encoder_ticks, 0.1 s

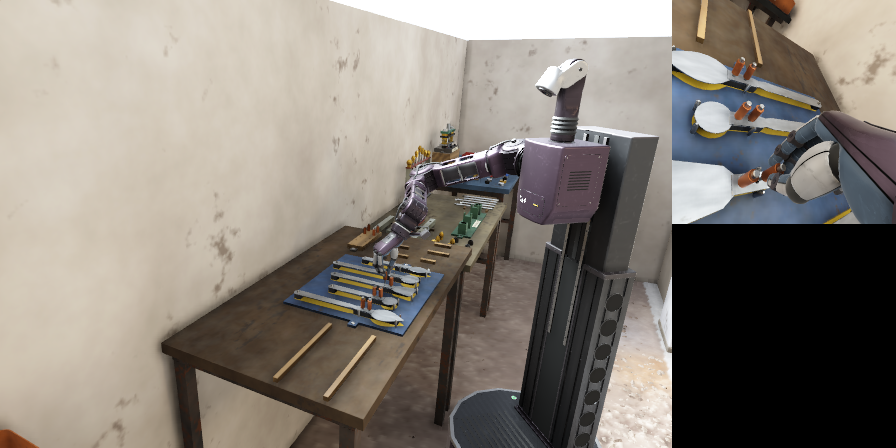R joints 66 40 -87 107 35 -65 67, 520 -79 891, 0 0 -100, 98 19 0, 3, tips 12 30 104, 20 47 106, 5 45 105, -8 34 48, -18 34 43. Torso joints 704. Base. Camera 922 1104 1462, -20 -93 -32, -98 20 1
2800,2498,1053,3260,2446,1305,2805,3,12,30,104,20,47,106,5,45,105,-8,34,48,-18,34,43,704,0,0,2048

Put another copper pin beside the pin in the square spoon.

2795,2497,1052,3256,2441,1309,2806,0,14,41,100,18,38,103,5,42,103,-8,35,47,-18,35,43,704,0,0,2048
